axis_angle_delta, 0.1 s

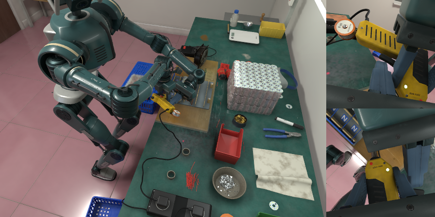R 413 -55 106, 4 2 -100, 83 -56 2, 46. L 453 -95 111, -54 -80 -26, -83 56 0, 0. Base. Camera 550 -822 868, -12 67 -73, 98 19 1

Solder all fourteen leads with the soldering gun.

right position: 0.0 0.1 -0.1; rotation: -0.07 0.15 0.99 0.3; gripper: 3.7
left position: 0.4 0.7 -0.6; rotation: -0.76 0.58 -0.30 0.3; gripper: 0.4
